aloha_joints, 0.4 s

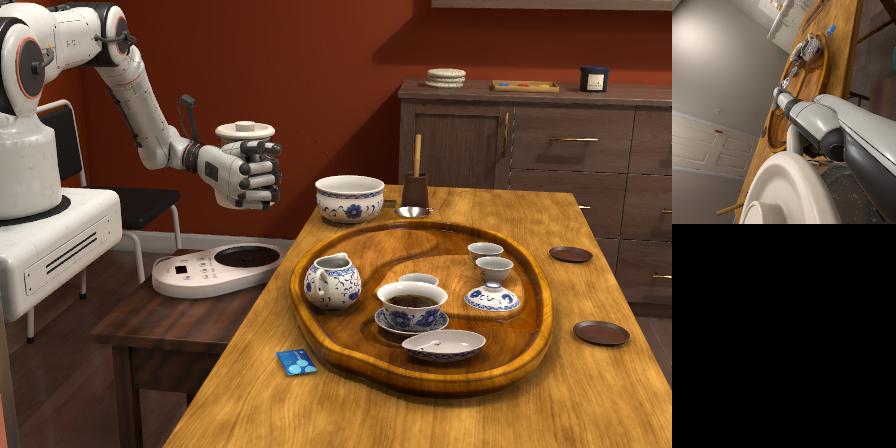R joints -4 81 52 145 -114 95, 731 -241 146, 43 -90 -2, -87 -41 -27, 0, tips 93 135 113, 31 59 81, 7 66 83, -18 74 94, -40 64 98. Torso joints 563. Camera -830 -568 517, 94 14 -30, 15 -99 1
[-0.071, 1.419, 0.908, 2.533, -1.986, 1.653, 0.00, 0.093, 0.135, 0.113, 0.031, 0.059, 0.081, 0.007, 0.066, 0.083, -0.018, 0.074, 0.094, -0.040, 0.064, 0.098, 0.563]

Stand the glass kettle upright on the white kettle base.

[-0.064, 1.350, 1.014, 2.439, -1.851, 1.618, 0.00, 0.092, 0.136, 0.113, 0.032, 0.063, 0.081, 0.007, 0.067, 0.081, -0.018, 0.075, 0.093, -0.040, 0.064, 0.097, 0.563]
